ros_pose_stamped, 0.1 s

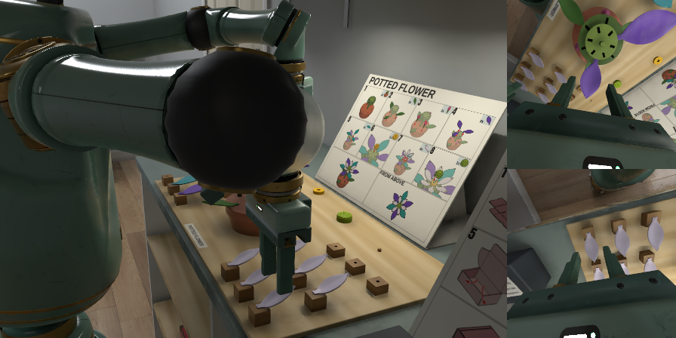R 338 -290 77, 1 0 -100, -1 100 0, 42. L 463 -52 188, 2 -1 -100, 85 52 1, 57. Base. Camera 97 -823 434, 34 88 -32, 93 -36 -1
right_pose: {position: {x: 0.3383, y: -0.2897, z: 0.0770}, orientation: {x: -0.006, y: 1.000, z: -0.001, w: 0.006}}
right_gripper: {position: 0.0419}
left_pose: {position: {x: 0.4634, y: -0.0525, z: 0.1879}, orientation: {x: 0.488, y: 0.873, z: -0.002, w: 0.013}}
left_gripper: {position: 0.0568}
base: {forward: 0.0000, left: 0.0000, turn_left: 0.000}

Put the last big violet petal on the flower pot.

right_pose: {position: {x: 0.3381, y: -0.2893, z: 0.0772}, orientation: {x: -0.006, y: 1.000, z: -0.001, w: 0.006}}
left_pose: {position: {x: 0.4476, y: -0.0193, z: 0.2084}, orientation: {x: 0.433, y: 0.901, z: -0.001, w: 0.012}}
